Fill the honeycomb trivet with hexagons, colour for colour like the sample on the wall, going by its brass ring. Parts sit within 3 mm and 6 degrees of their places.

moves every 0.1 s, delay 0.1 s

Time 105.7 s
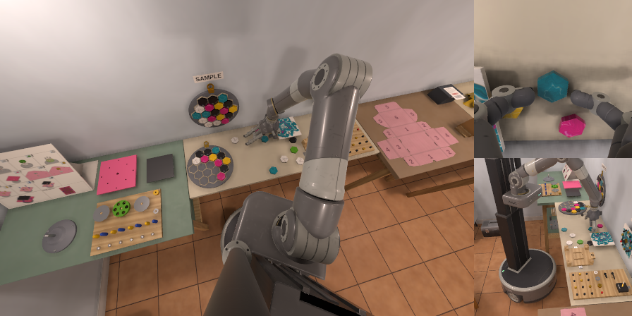C564 R546714390497600500402497479047t500464658i530624657m500534660r470622659e562566333 E519564

R499507497
R499506498m500495500
R501502500500501500500t500506500m500495500
R501500500m500495500
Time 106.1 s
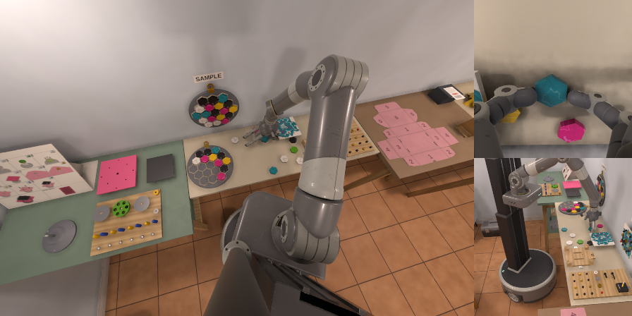C564 R545716389498600499402498479038t500467658i530624657m500529660r470624657e561567333 E519564

Rt500500499m500495500
Rt500501499i500499501m500496498r500498501
Ri500495504r500494505
R501500500i500494505r500494505
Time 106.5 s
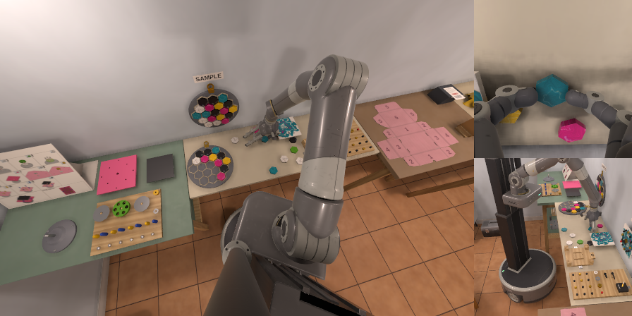C564 R545716389498600499402497479036t500468658i530623658m500527660r470622658e561567333 E519564

R500498500i500494505m500498499
R500497500i500493505r500494504
R499495500t500503499i500494505m500497499r500494505
R497491499
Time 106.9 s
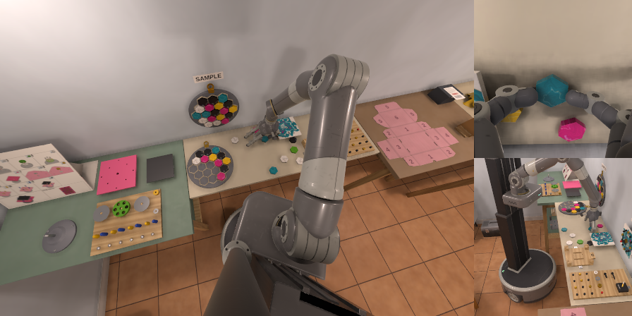C564 R545715389498600499402498479036t500468658i530615665m500527660r470615664e561566333 E519564

R493487496i500496503r500496503
R484487491i500499500r500496502
R473489486i500501499r500497502
R463490482500499500500i500499500
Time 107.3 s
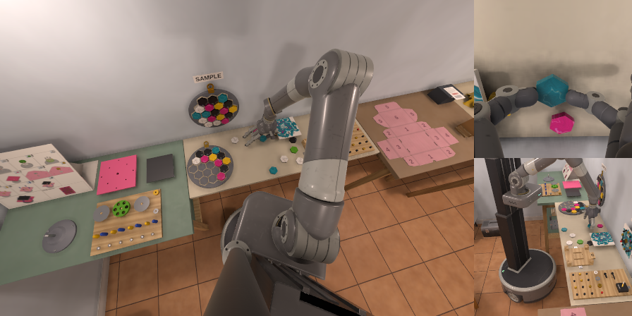C564 R538710385498600500402497479036t500468658i530612667m500527660r470611667e557561330 E519564

R457492478
R455494476e467488492
R455495476
R454496476499499500500
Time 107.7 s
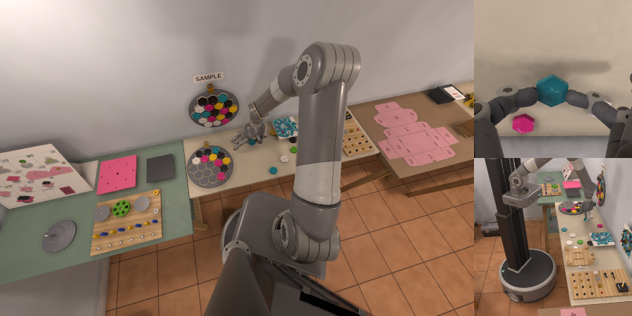C564 R519707375498600500402498479036t500468658i530611667m500527660r470610668e544555326 E519564

R454497477
R454498477
R455498476
R455498476
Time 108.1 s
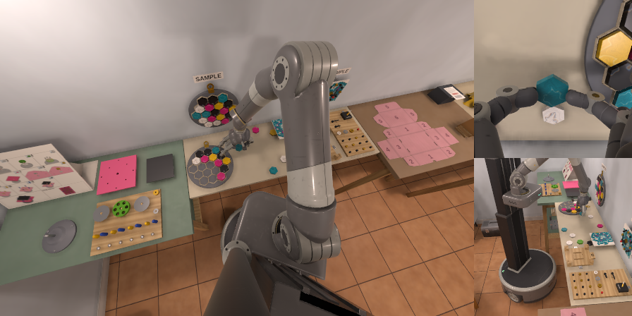C564 R498706365498600499403498478036t500468658i530611667m500527660r470610668e530553323 E519564

R455499477500499500500
R454500477
R454501476
R455501476
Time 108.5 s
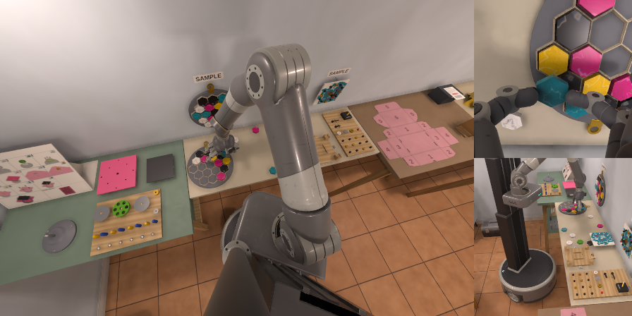C564 R478706354498600499403498477036t500468658i530611667m500527660r470610668e517553318 E519564

R455501477
R455502477
R456504477500499501500
R462504480
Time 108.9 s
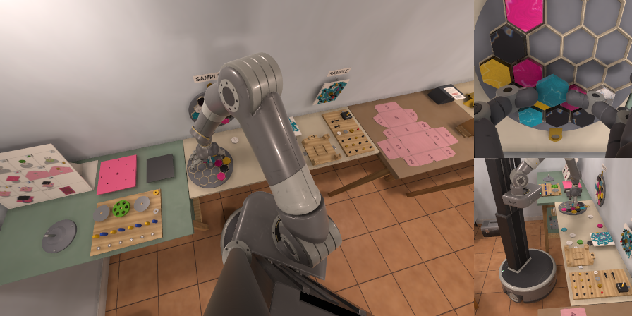C564 R458707344498600499403498477036t500468658i530611667m500527660r470610668e504555313 E519564

R471505485
R481505491
R490505494
hold
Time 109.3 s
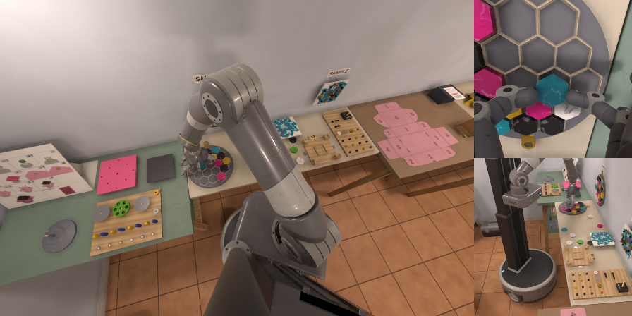C564 R449709339498600499403498476036t500468658i530611667m500527660r470610668e498558311 E519564

hold
hold
R500500500
hold
R500504500500499500500
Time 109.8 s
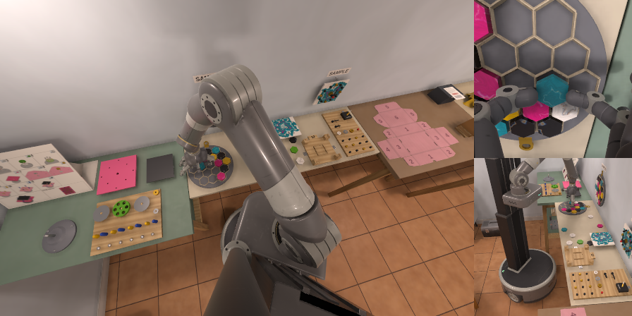C564 R448710339497600499403497476036t500468658i530611667m500527660r470610668e498558311 E519564

R501509501500498499500
R501509501
R500505500
R500501500
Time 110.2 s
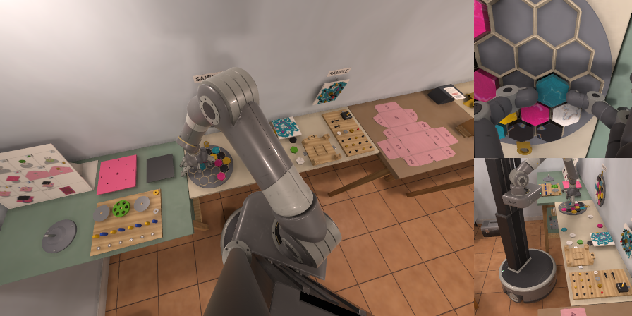C564 R449713339498600499403498475036t500468658i530611667m500527660r470610668e496561312 E519564

hold
R500500500
hold
Rt500502499m500498499
Rt500501500m500499500
R500498500t500499500m500501500
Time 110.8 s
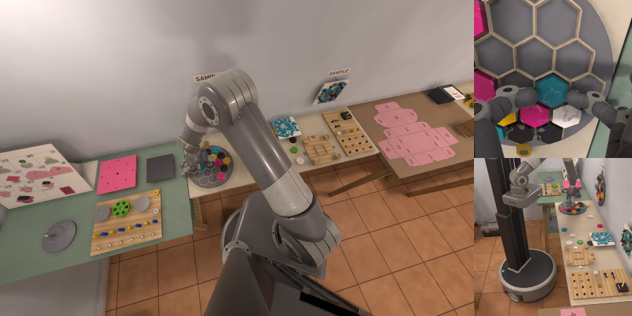C564 R449713339498600499403498475036t500468658i530611667m500527660r470610668e496561312 E519564

R500495500t500497500m500502500
R502493501t500496500m500504500
R508492505t500495500i500506496m500507500r500506496
R515492511500500501500t500497500i500510493m500505500r500510493
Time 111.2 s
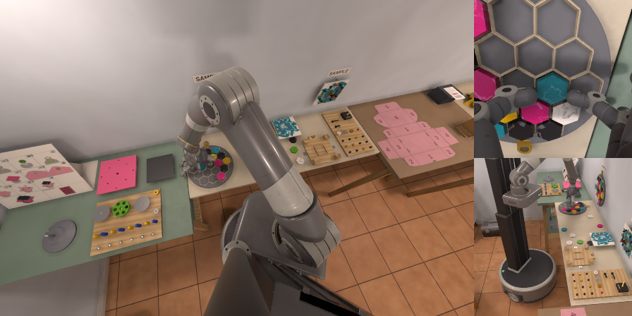C564 R449711340498600499403498474041t500466658i530611667m500530660r470610668e498559312 E519564

R524493519501500501500i500511492r500511491
R531495525i500508494r500508493
R537496530501501500500i500505496r500504496
R541497533
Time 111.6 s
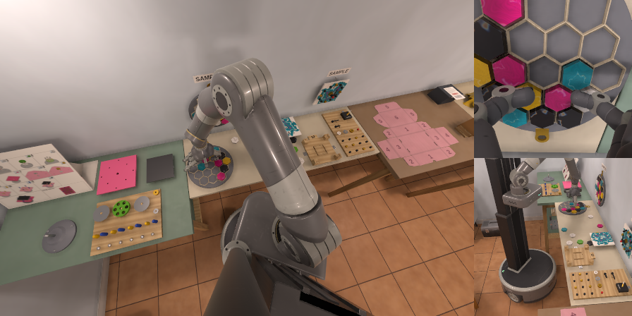C564 R460708349497600500403497474047t500464658i530623659m500534660r470619662e508556316 E519564

R543498534501500501500i500501499r500508493
R543499534
R542499534r500505496e528502513
R542500534501501501500i500502498
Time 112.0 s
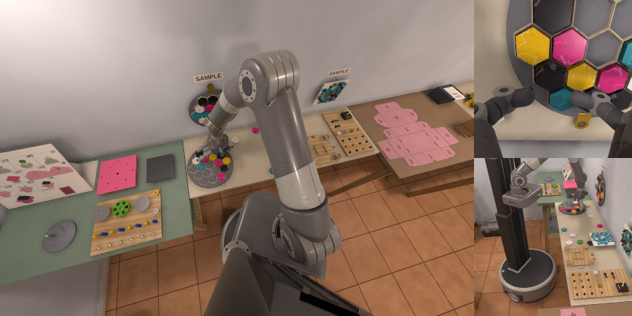C564 R479707364496600502403497475047t500464658i530623659m500534660r470624657e521556323 E519564

R542501533
R542501534
R542501534501500500500
R542502534
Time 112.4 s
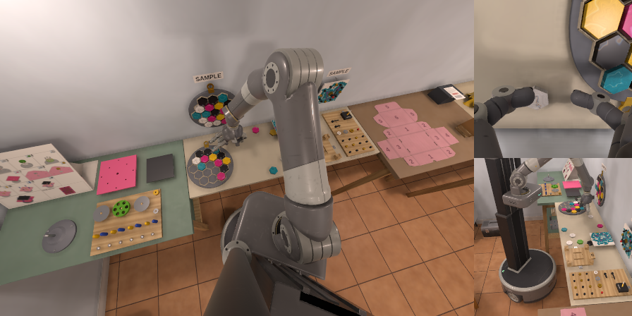C564 R498707379495600502403496475047t500464658i530623659m500534660r470624657e535559329 E519564

R542503534501501501500
R542504534501501501500
R542505534
R541506532502500500500
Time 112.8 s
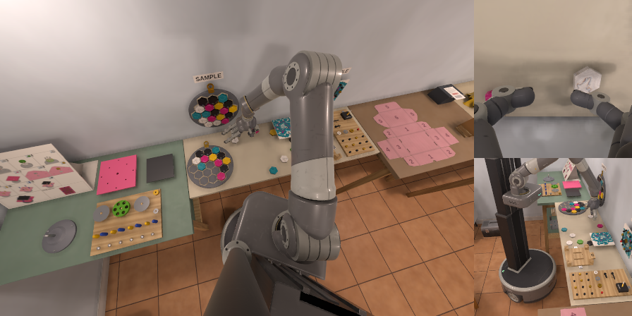C564 R516709394494600503403495476047t500464658i530623659m500534660r470624657e548566334 E519564

R535507527
R526508521501501501500
R516508514
R508507507501500500500
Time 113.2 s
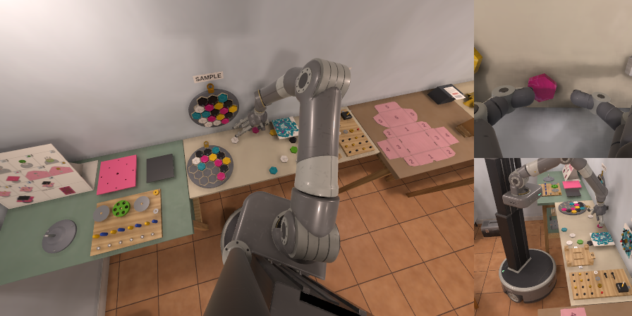C564 R530712405493600505403494476047t500464658i530623659m500534660r470624657e556573337 E519564

R503504502
hold
hold
R500504500
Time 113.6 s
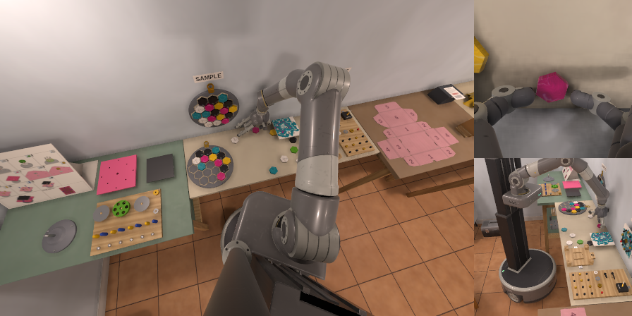C564 R532714407493600505403495476047t500464658i530623659m500534660r470624657e556573338 E519564

R500508500
R500507500
hold
hold
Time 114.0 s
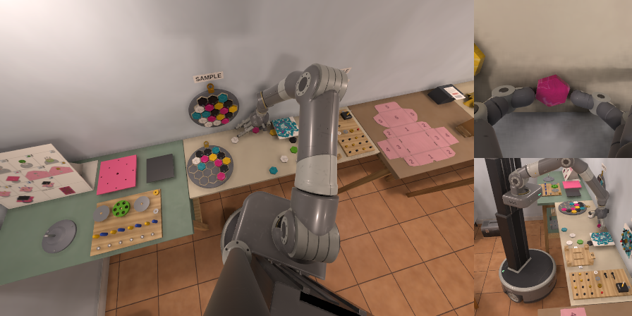C564 R532716407493600505403495476047t500464658i530623659m500534660r470624657e556575338 E519564

hold
Rt500504500i500502498m500495500
R500500499501499500500
Rm500495500
Rt500506500m500495500
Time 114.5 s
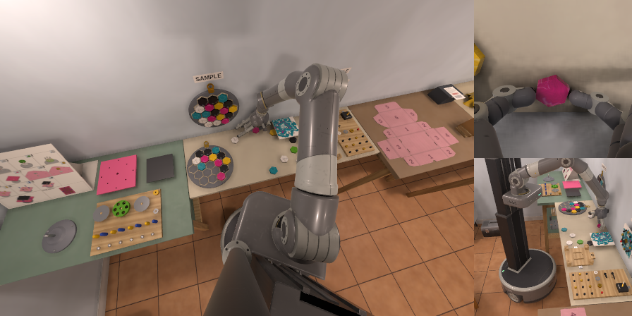C564 R532716406493600506403495475040t500466658i530622659m500530660r470624657e556575338 E519564

Rt500506500m500495500
Rt500501499m500498499
R500500500t500501499i500499500m500496498r500497502
R500500500t500501498i500498502r500495504
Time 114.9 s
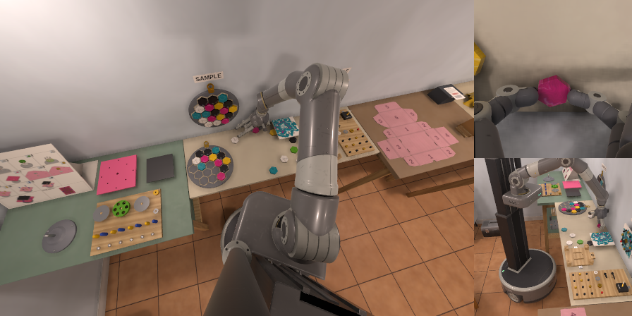C564 R532716406493600506403495475037t500468659i530622660m500529661r470624657e556575338 E519564

Rt500502499i500497502m500496499r500493506
R500499500i500499501m500496499r500492506
Rr500492506
R500499500
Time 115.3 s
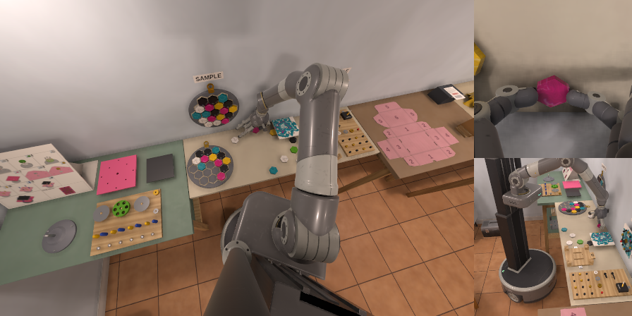C564 R532716406493600506403495475036t500468658i530615665m500527660r470616664e556575338 E519564

Rt500503499i500501499r500496503
hold
R500499500
Ri500499501
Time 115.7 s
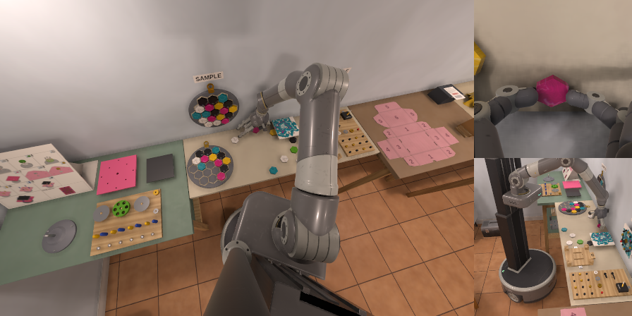C564 R532716406493600506403495475036t500468658i530616664m500527660r470611668e556574338 E519564

R500497500i500497502
R500495499
R498491498i500500499
R495488495i500499501
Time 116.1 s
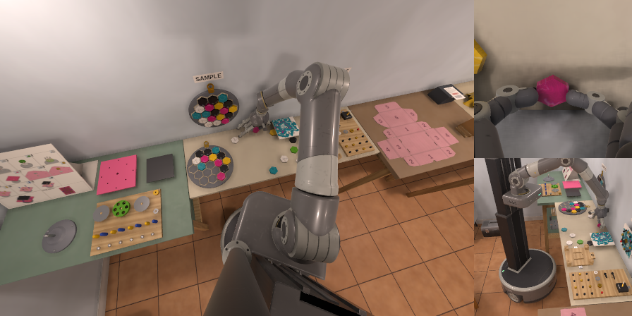C564 R531714406493600506403495475036t500468658i530614666m500527660r470611668e556573337 E519564

R488488487i500497502
R480489478
R472490471i500499501
R467491466499500499500i500499500
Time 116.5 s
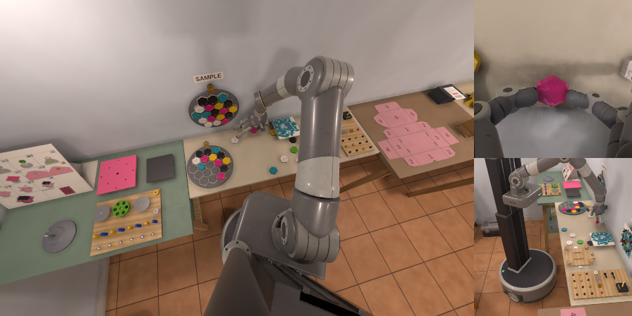C564 R525709399493600507403495475036t500468658i530611668m500527660r470611668e552565333 E519564

R465493464
R465495464i500501499e470481486
R466496464500500500500i500499500e470483486
R465497463e472486486
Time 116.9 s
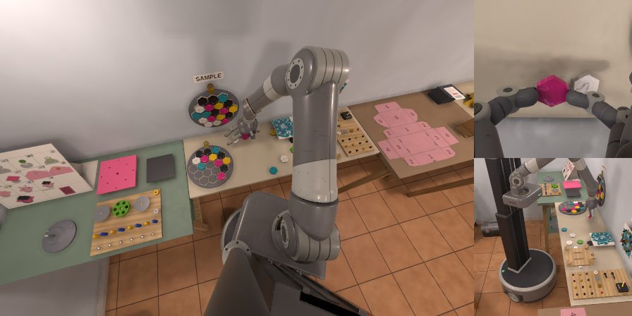C564 R509706383494600506403496475036t500468658i530612667m500527660r470611668e539556327 E519564

R465498463e472488486
R465498464e472490485
R465499464e471491485
R465499464500500499500e470493484
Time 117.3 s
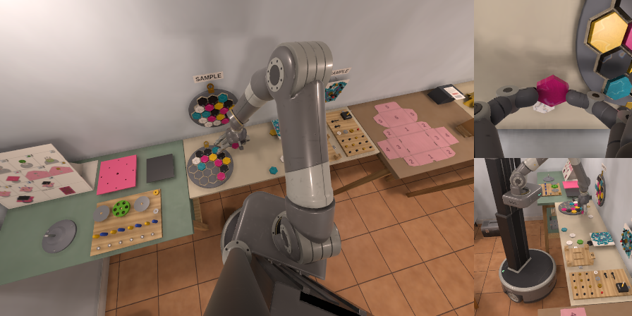C564 R494705367494600506403496475036t500468658i530609668m500527660r470611668e526551320 E519564

R465499464
R465500463
R466501463
R465502464
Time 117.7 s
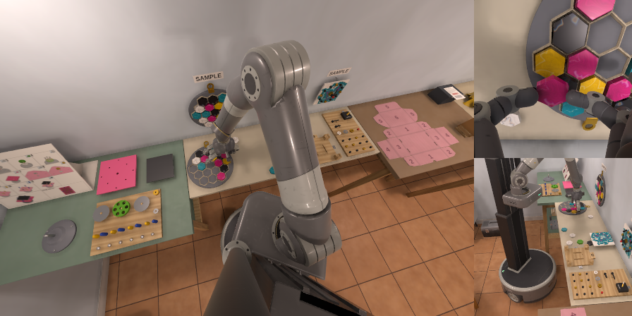C564 R478706351495600507403497475036t500468658i530609668m500527660r470611668e513549312 E519564

R465503464
R466503465
R472504470
R478505477
